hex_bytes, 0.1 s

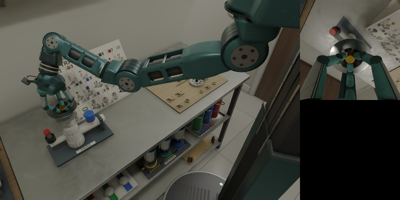R -345 551 564, 4 100 -1, 60 -1 80, 22, tips 0 -19 152, 17 10 152, -16 10 152. Base. Camera 783, -1 68 73, 100 2 0

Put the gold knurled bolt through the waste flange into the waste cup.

80080080080480A9C8F3E80080C8017E87F47F58167F67EE800800800
